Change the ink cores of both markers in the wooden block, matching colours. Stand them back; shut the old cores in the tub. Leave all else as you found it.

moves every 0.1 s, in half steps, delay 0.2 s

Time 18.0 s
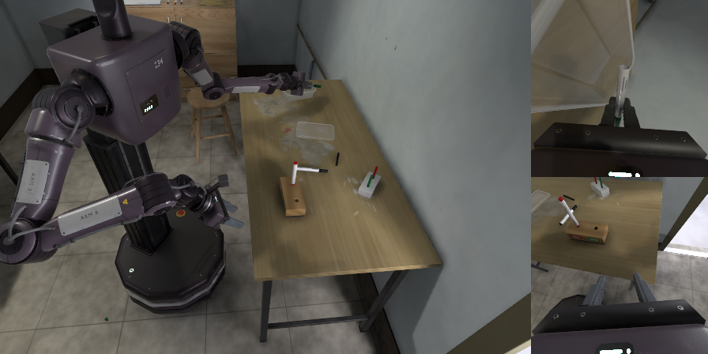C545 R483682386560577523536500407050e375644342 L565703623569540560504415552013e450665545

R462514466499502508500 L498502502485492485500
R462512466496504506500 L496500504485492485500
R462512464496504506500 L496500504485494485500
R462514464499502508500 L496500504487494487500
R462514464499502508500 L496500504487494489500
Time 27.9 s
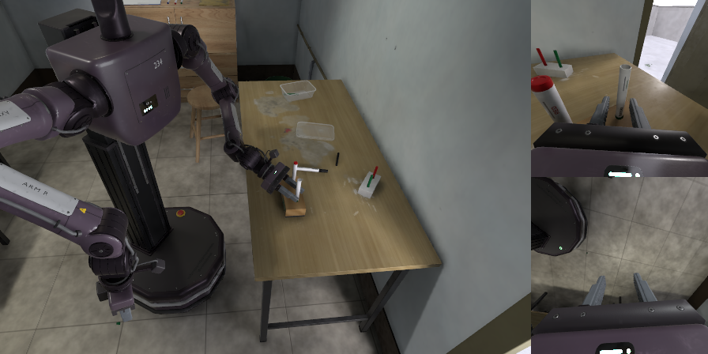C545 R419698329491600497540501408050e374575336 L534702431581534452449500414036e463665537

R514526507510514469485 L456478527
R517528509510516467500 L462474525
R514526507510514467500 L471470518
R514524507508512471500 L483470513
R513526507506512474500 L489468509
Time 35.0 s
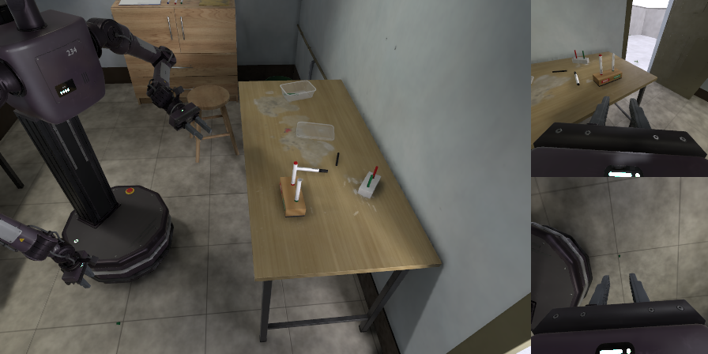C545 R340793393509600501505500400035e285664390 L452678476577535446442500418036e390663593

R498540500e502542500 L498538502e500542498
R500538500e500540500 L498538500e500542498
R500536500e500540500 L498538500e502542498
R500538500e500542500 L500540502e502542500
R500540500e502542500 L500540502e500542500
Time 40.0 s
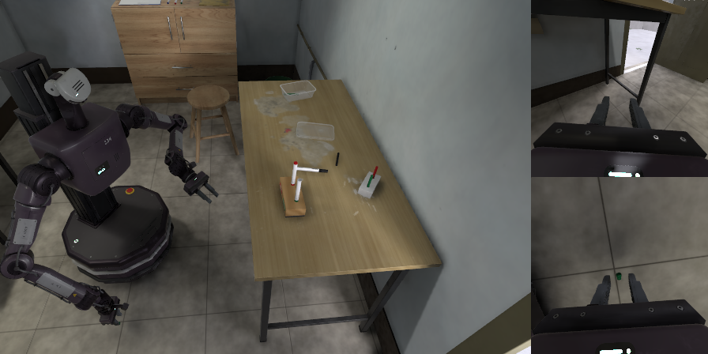C545 R338889393504600500503500400026e291758395 L452763476577535446442500418036e390749593

R496524500
hold
R500500500500500500500
hold
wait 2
R500508500500498500497
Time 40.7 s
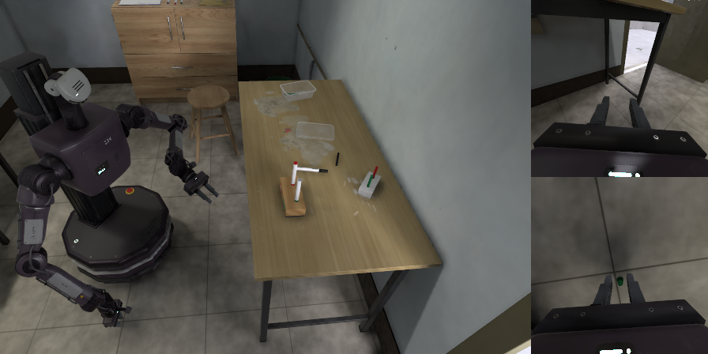C545 R337896394502600500502500400026e295762398 L452763476577534446442500418036e390749593

R500516500
R502518502500498500500
R500516500
R500510500
hold
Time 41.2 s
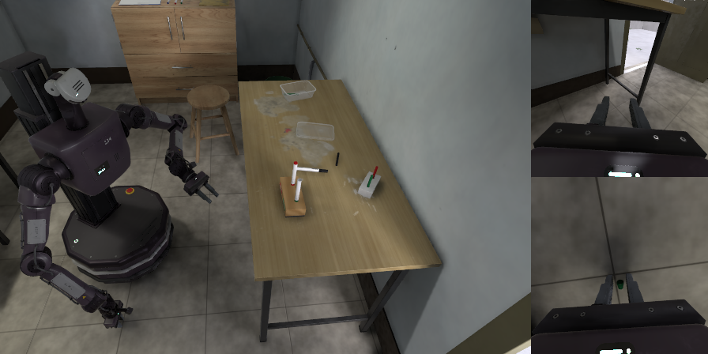C545 R337899394502600500504500400023e298764400 L452763476577534446442500418036e390749593

hold
R500498498500500500477
R500500498
hold
hold
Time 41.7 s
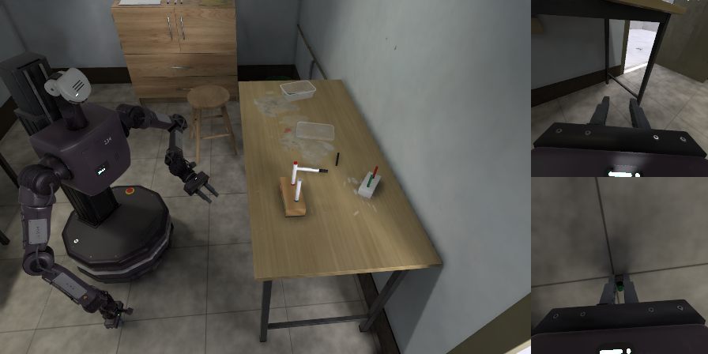C545 R338900394502600500504500400012e299765401 L452763476577534446442500418036e390749593

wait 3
R498494502e498496504 L498492502e500494500
R498488502e498488504 L498486502e500486500
R500480500e502482502 L498480500e500480500
R502474498e502474502 L500474500e500476498
R502466498e502468502 L500466500e500468498
R500462500e502462502 L498462500e500462500
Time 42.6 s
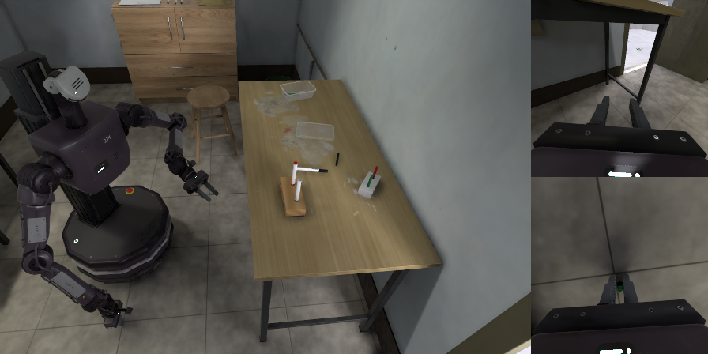C545 R337897394502600500504500400012e298761401 L452760476577534446442500418036e390745593

R500456502e500458498 L498456502e500460500
R500452502e496456494 L500452502e502458500
R500448500e491454493 L500450500e504458500
R500454500e496458498 L500454500e502460500
R500458500e500460500 L498458500e500460500
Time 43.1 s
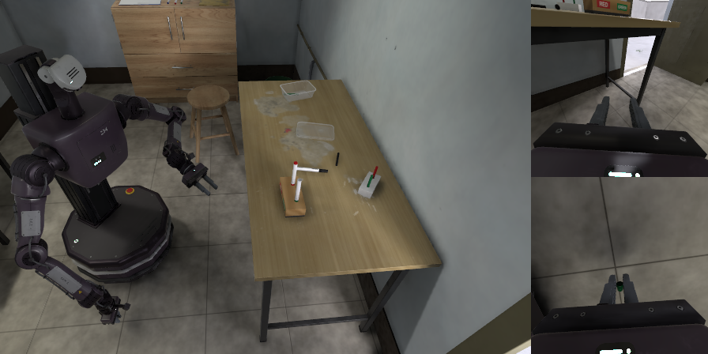C545 R337885394502600500504500400012e297749400 L452748476577534446442500418036e390734593

R498460500e502460500 L498460502e500460500
R498460500e502460500 L498458502e500460500
R500462500e504462502 L498462500e500462498
R502460500e502462502 L500460500e500462498
R500460500e502462502 L500460500e500462498
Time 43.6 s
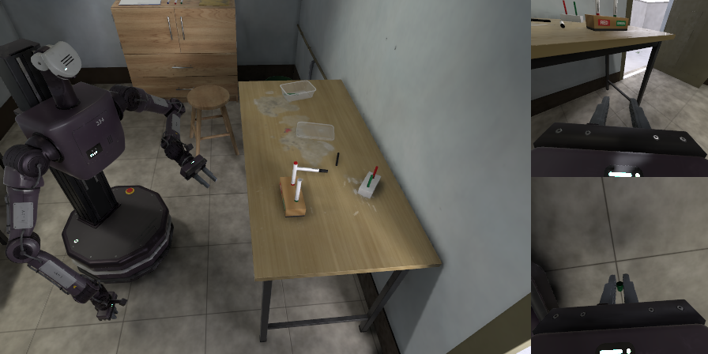C545 R337874394502600500504500400012e297738400 L452736476577534446442500418036e390723593

R498458500e500460500 L498458502e500460500
R500460502e502460500 L498460502e500460500
R500462500e502462502 L498462500e500462498
R500458500e500460500 L500458500e500462498
R500456500e500458500 L500456500e500460500
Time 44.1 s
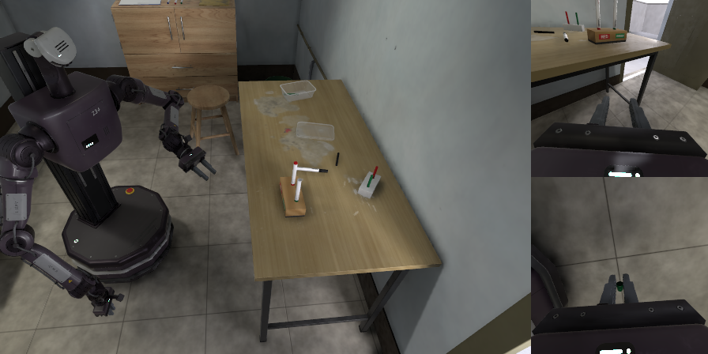C545 R337863394502600500504500400012e297727400 L452726476577534446442500418036e390712593

R500460500e502460502 L498460502e500458500
R500462502e502462502 L498462502e500460500
R500460502e500462500 L498460500e500462498
R498460500e500460500 L498460500e500462498
R498460500e502460500 L498460500e500462498
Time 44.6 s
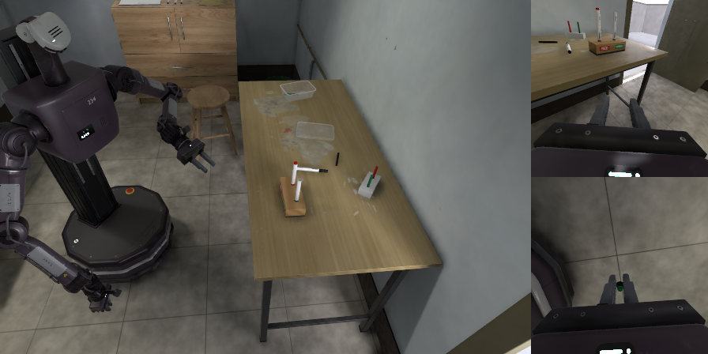C545 R338851394502600500504500400012e297716400 L452713476577534446442500418036e390701593

R500460500e502460502 L498460502e500460500
R500456500e500460500 L498456502e500460500
R500458500e500460500 L500456502e500460500
R500460500e502462500 L500460500e500462498
R500462500e504462502 L498462500e500462498
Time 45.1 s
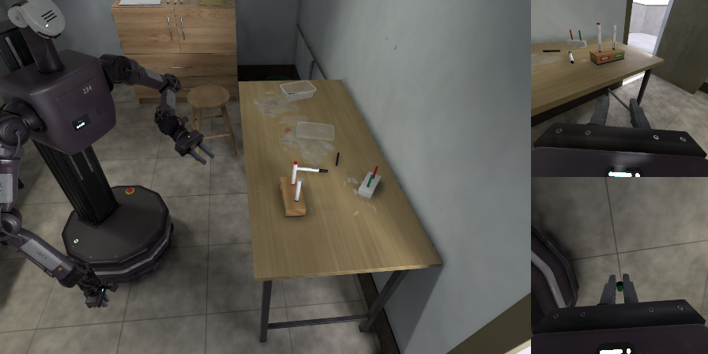C545 R337840394502600500504500400012e297705400 L452703476577534446442500418036e390689593

R500458500e502460500 L498458500e500460498
R500456500e500458500 L498456502e500460500
R498458500e502460502 L498458502e500460500
R498460502e502460502 L498460502e500460498
R500460502e502460502 L500460500e502460498
